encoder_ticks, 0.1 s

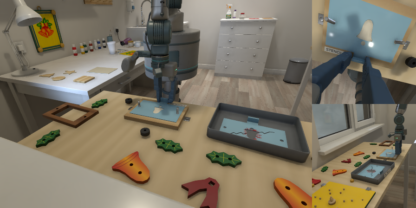R joints -6 51 114 -1 15 -164, 504 52 28, -1 0 -100, -15 -99 0, 34. Torso joints 252. Base. Camera 1124 206 340, -85 -24 -47, -25 97 -3
1975,2633,3344,2039,2218,182,34,252,0,0,2048

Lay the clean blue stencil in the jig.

1975,2632,3345,2041,2217,180,44,252,0,0,2048
